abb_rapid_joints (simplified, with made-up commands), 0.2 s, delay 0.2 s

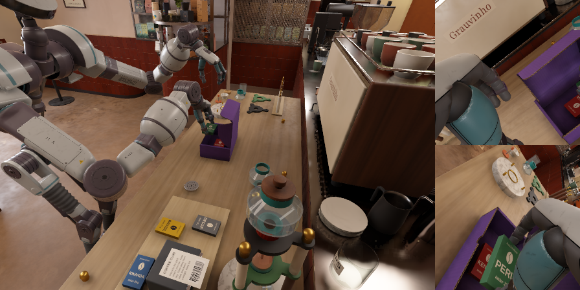R joints 79 16 -59 101 52 -73 -20, 701 167 147, 33 -5 -94, 13 99 0, 54, tips 21 8 153, 21 110 155, 9 55 79. L joints 57 48 -3 116 57 -96 10, 684 380 304, 9 0 -100, -96 27 -9, 68, tips 22 -14 153, 30 -102 154, 6 -102 155. Torso joints 483. Base. Camera 853 -775 693, -9 82 -57, 99 12 1
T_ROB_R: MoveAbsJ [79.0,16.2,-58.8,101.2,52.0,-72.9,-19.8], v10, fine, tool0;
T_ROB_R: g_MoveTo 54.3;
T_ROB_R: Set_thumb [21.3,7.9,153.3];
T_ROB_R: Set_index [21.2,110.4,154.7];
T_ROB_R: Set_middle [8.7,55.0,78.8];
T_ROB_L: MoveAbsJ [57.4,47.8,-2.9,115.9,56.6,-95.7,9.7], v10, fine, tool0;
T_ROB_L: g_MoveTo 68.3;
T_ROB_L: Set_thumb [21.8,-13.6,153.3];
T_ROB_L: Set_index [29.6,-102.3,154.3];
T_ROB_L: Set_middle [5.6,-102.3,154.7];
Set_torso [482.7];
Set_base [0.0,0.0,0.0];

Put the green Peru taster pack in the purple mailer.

T_ROB_R: MoveAbsJ [77.9,11.0,-61.0,90.9,49.2,-66.8,-23.6], v300, fine, tool0;
T_ROB_R: g_MoveTo 39.0;
T_ROB_R: Set_thumb [21.6,19.1,153.3];
T_ROB_R: Set_index [22.4,100.3,155.8];
T_ROB_R: Set_middle [8.7,54.2,79.0];
T_ROB_L: MoveAbsJ [57.4,47.8,-2.9,116.0,56.6,-95.7,9.7], v10, fine, tool0;
T_ROB_L: g_MoveTo 68.6;
T_ROB_L: Set_thumb [21.7,-13.5,153.3];
T_ROB_L: Set_middle [6.2,-102.1,154.2];
Set_base [0.1,0.0,0.0];
